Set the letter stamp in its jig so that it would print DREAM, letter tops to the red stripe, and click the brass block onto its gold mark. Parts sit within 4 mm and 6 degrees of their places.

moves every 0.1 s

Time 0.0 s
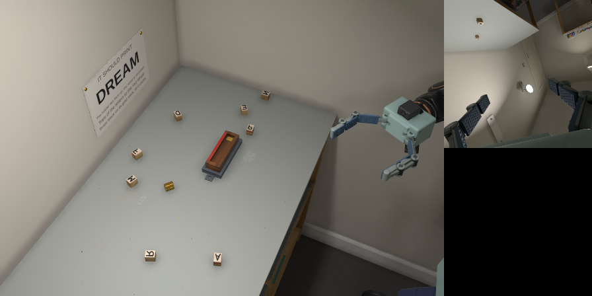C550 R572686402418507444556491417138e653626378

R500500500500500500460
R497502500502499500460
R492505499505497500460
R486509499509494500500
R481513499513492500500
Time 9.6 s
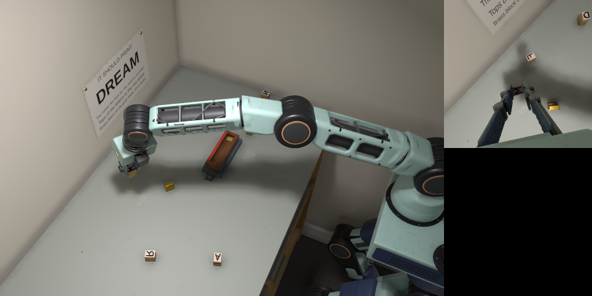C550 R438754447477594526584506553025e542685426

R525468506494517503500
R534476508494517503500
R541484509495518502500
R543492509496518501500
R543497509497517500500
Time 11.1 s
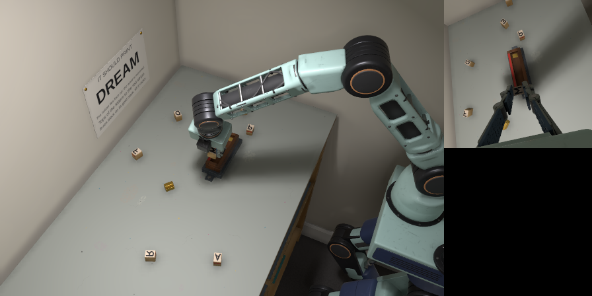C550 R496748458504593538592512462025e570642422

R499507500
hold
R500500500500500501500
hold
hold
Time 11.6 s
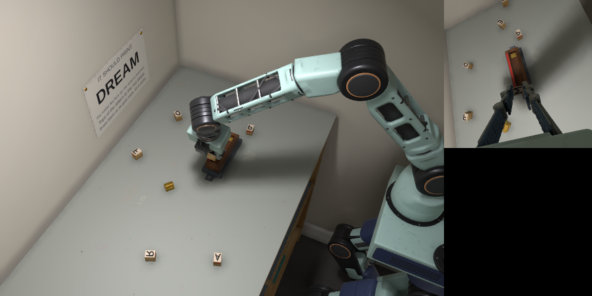C550 R496750457505592539590513458025e568644421

R504502507
R508505513
R506509510
R502512503
R500513499
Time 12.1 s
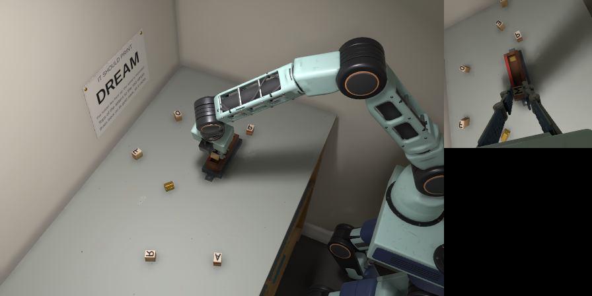C550 R498754461506592539590512458025e568644422

R499510499
R500506499500499499500
R501503499499499498500
R500502500497500495500
R498503501496500492500
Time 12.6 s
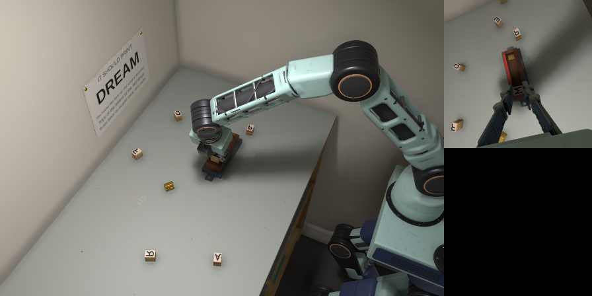C550 R498757461510593536591506458025e566646423

R497505500497500493500
R498505499498500496500
R498503498499500498500
R499502498
hold
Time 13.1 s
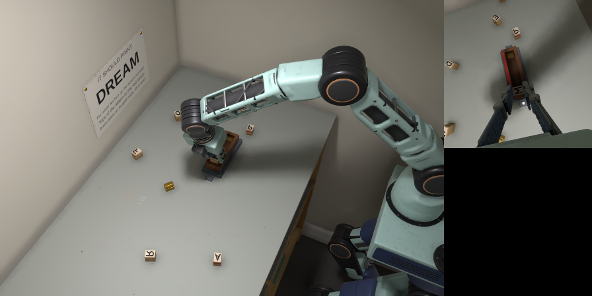C550 R497759460516593534591500458025e561651425

hold
hold
R499502499500500500519
hold
hold
R500502499
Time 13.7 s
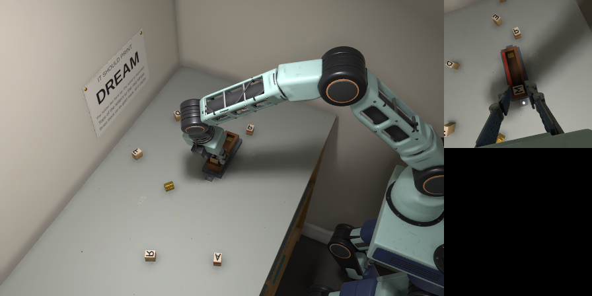C550 R497758460516593534591500458043e561651425

hold
hold
hold
hold
R500493500498495500500
R501484499496490500500
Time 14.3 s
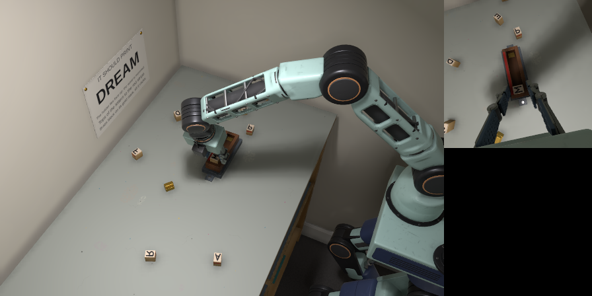C550 R497757460515593533593499463044e562650425

R502482493495485500500
R502487485494483501500
R502491478494483502500
R503494475494483502500e519485503
R503497473495482502500e518487503
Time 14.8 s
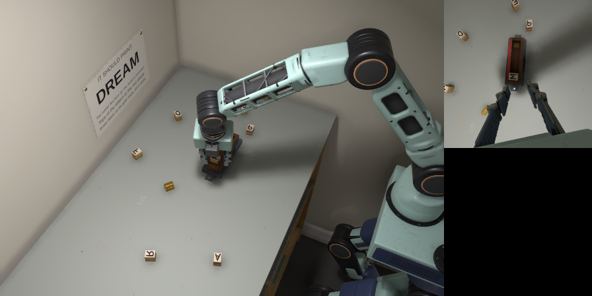C550 R498751450502597526600500494044e572641426

R503498472495481502500
R503498471495482502500
R503499471496482502500
R503500471497482502500
R503500472497482502500
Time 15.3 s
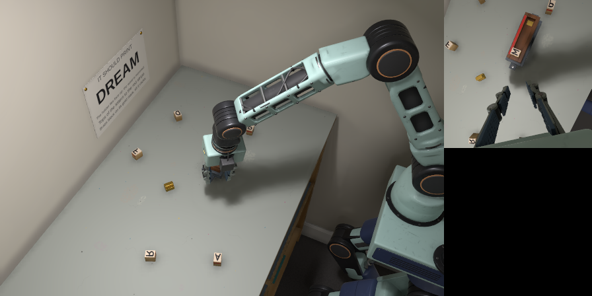C550 R500750436491598519597504525044e580635425

R502500472498482501500
R502500472499482500500
R502501470499482500500
R502500471499482500500
R502500472500483500500
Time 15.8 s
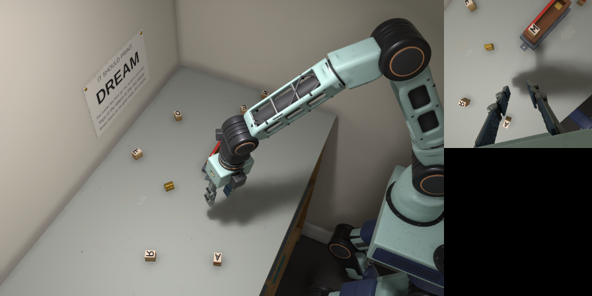C550 R501750419484598512581506559044e584633423

R502500471500482500500
R502501471500482500500
R502500471501482501500
R502500470501482501500
R502501471502483500500
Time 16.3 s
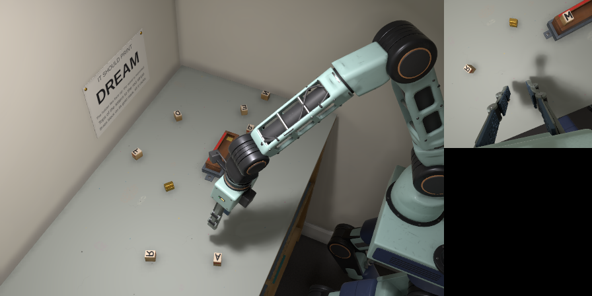C550 R502750403480598508557505582044e585632421

R502502471502483500500
R502503471502482501500
R503504472502482502500
R502506473502483502500
R502509478502483502500
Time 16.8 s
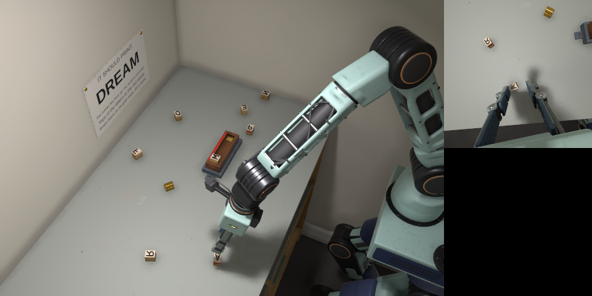C550 R503752389475597506530502595044e583633417

R502512484502483502500
R501512492502485503500
R501511498501489502500
R501506500500495501500
R500502500
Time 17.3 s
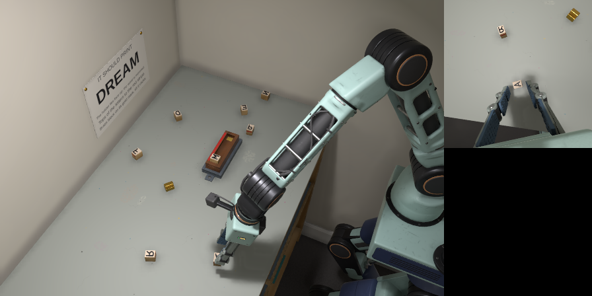C550 R503758385471596502507500600044e582634417

R500500500500500500500
hold
R499502501
R495510501
R491518500500499500500e484510502
R492519499
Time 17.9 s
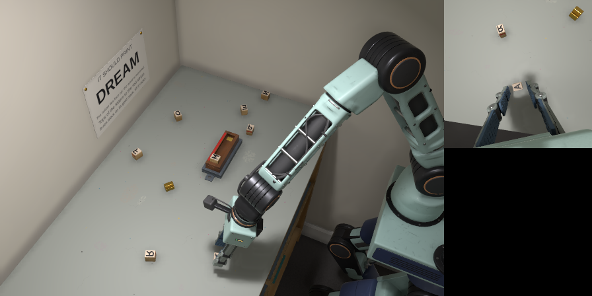C550 R501762385471596502507500600044e578636417

R494515500500500501494
R497509500500500501500
R498505500
hold
R500500500
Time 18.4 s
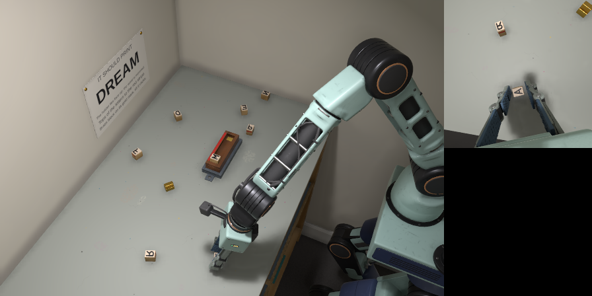C550 R500766385471596502506500600038e574639416

R501500501500500500462
hold
R500500500
hold
hold
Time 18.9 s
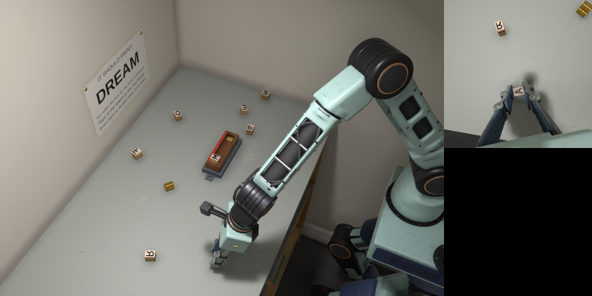C550 R500766385471596502506500600025e574639416

hold
R500490500499505499500
R500480500498510499500
R500475500497513499500
R500476503496515499500
R499473508494517499500
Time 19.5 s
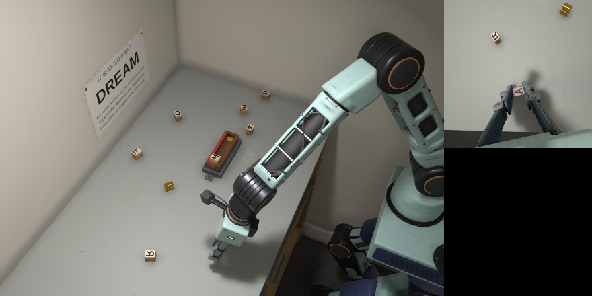C550 R500757386472596503525504597025e579635417

R500472513494517500500
R501475520494516501500
R501480524493516501500
R501486529493516501500
R501491531494515502500
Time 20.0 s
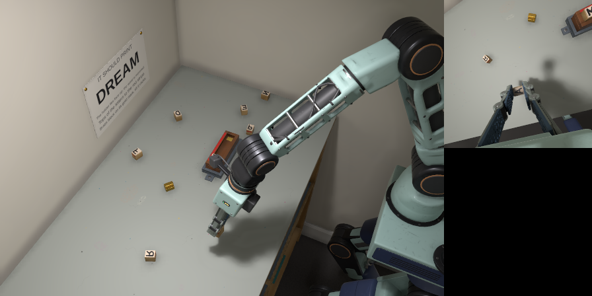C550 R500745395472596500550515585025e589630421

R501495531494516502500
R501497532495516502500
R500499532496516502500
R501500532496516501500
R501500532497516500500
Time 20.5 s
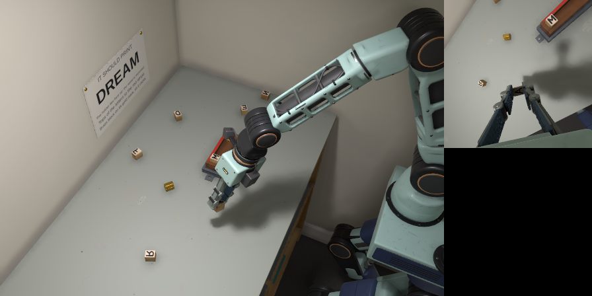C550 R501744414468595500574525562025e595628424

R501500532497517500500
R501500532497517500500
R501500532497516500500
R501499532498516500500
R501500532499517499500
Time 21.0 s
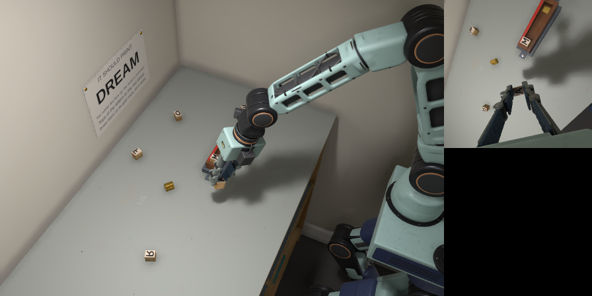C550 R501743431469595504589528535025e596628427

R500500531500517498500
R500500530501517497500
R500500531502517495500e489505505
R499500531503517494500
R499501531504518494500
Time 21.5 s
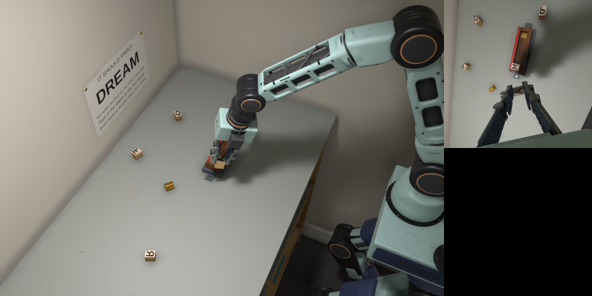C550 R501743448479597514598521505025e591630429

R499501530505518494500
R499503530506518494500
R499505530506518495500
R499508524506517496500
R499510518506517497500
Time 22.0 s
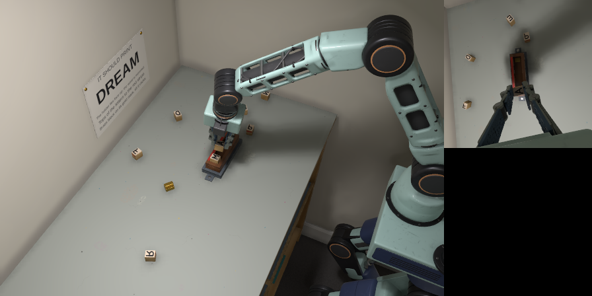C550 R501746464496596527596512473025e579636429

R499512509504514499500
R499511503503510500500
R500506500
hold
R500500499
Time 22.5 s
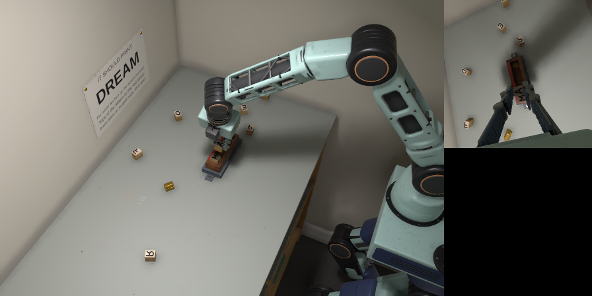C550 R501750466502595532590512459025e574640428

hold
R500500500500501500500
R500500500
R499505499
R498512498499500501500
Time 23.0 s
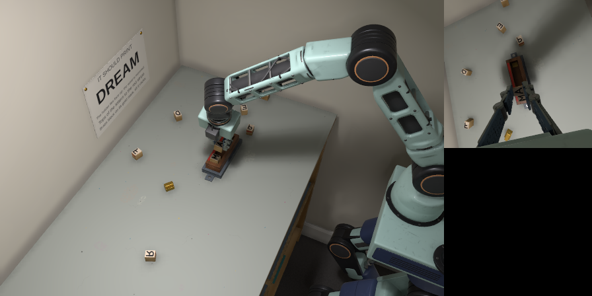C550 R501751466502595532590512458025e573640428

R498515499
R500513500
R501509499
R501504499500499499500
R500502500499499497500
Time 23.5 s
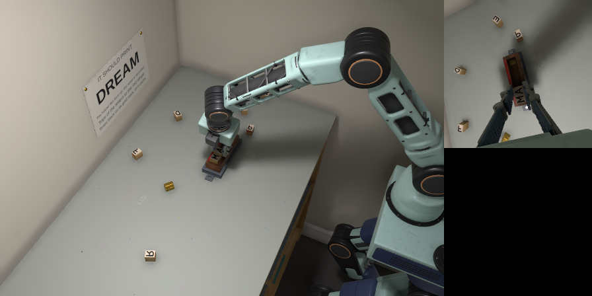C550 R500756465502595531590512459025e571642428

R499503501497500493500
R498504500496501492500
R497505499497500494500
R498504499498500497500
R498503498
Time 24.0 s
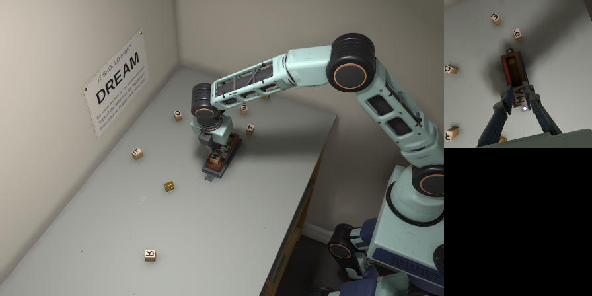C550 R500758466512596526591500458025e566648431

R498502498500500500500
hold
hold
R499500498500500501519
hold
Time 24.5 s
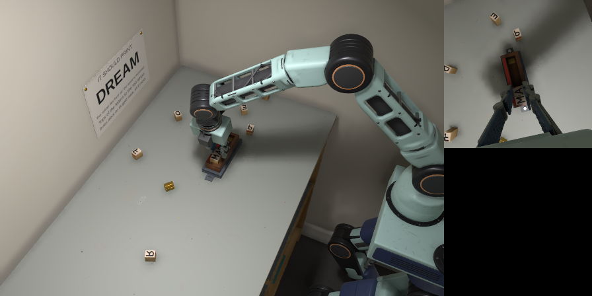C550 R499758465512596526591500458028e565648431

R499500499500500500500
hold
R500501500
hold
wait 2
R501492501499503504500
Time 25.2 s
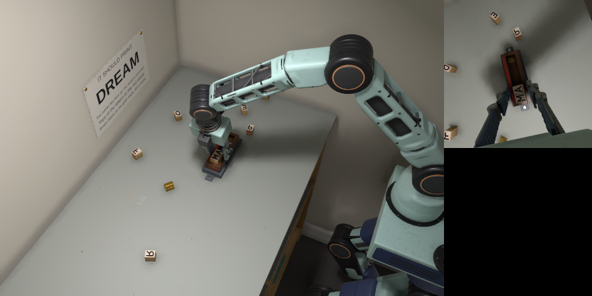C550 R499758465512596526591500458044e565648431

R502484502498507508500
R506482510496510511500
R510487519495511513500
R514492527495512514500
R515496530495512514500
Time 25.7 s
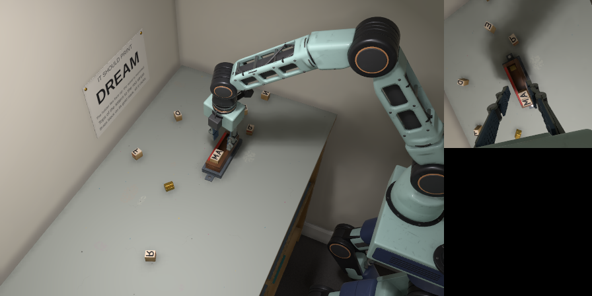C550 R503752472496598519580515442044e578639434

R515498531496512513500e525489516
R515499531496512511500
R516499531497513508500
R515500531497513506500
R514500531497513505500
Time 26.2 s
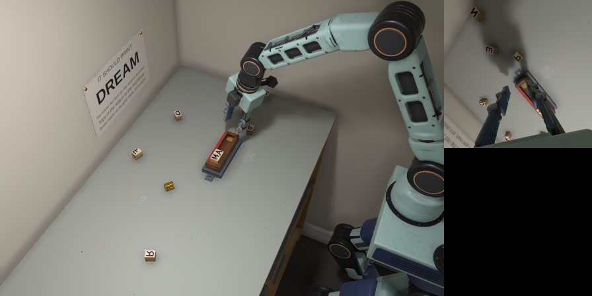C550 R511751489482597516561524424044e588635441

R514500532496512504500
R514500531496512504500
R515501532496513504500
R515501532495513504500
R514501532493512504500
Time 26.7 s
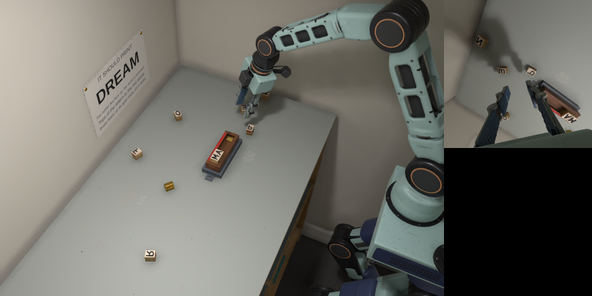C550 R519751506478597513539521410044e591636449

R514503531491511504500
R514505530490512505500
R512508526489512506500
R509511519489511506500
R505513511492509505500
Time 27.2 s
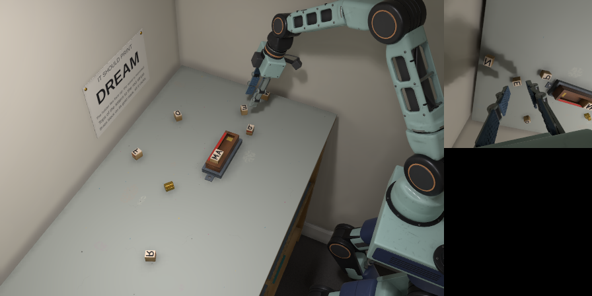C550 R525754520471596501519507402044e595642463

R502511504495507504500
R501506500497504502500
hold
hold
hold
R493509499500497500500
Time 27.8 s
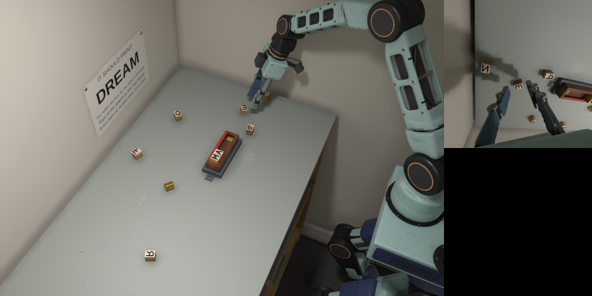C550 R527758521466594497510500401044e596644466

R487518499501495501500e494512513
R488521499500496500500
R493515499500499500494
R496509499
R498505499
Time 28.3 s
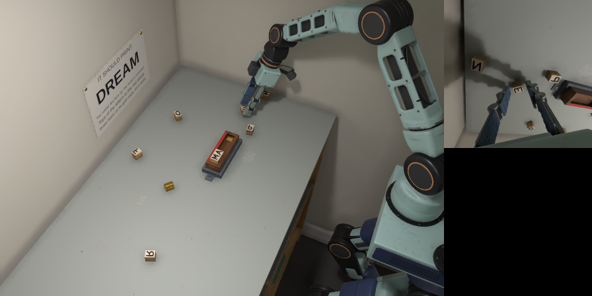C550 R522766521466594495515500401039e592649470

hold
hold
R500500500500500500462
hold
hold
